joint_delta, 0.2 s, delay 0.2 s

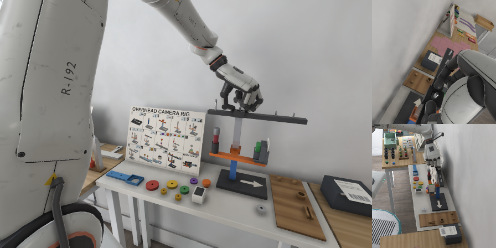R joints -15 15 89 -63 80 81, 690 38 323, 20 5 -98, 32 -95 1, 18, tips 25 39 155, 24 94 157, 9 64 89, -14 61 79, -31 60 72. Torso joints 472. Camera 74 -211 481, 72 62 -31, 65 -76 1

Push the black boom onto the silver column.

R499500499498503499485t502520492i504479489m500500500r500500500l501500500
